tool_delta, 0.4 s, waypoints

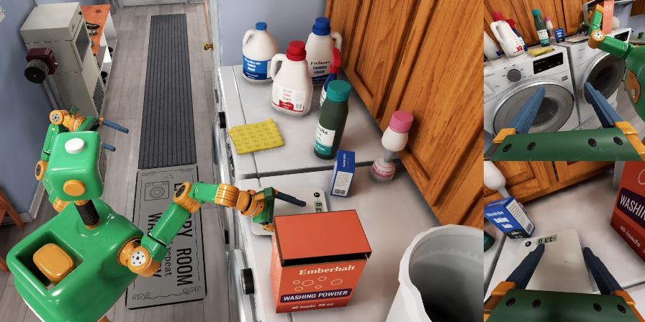R 154 828 610, 86 50 5, -14 32 -94, 80. L -444 861 988, 93 21 -29, -31 10 -94, 80. Camera 2240, 0 70 71, 100 1 0

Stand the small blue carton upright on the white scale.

R482462499511495494500 L501502502500500500500
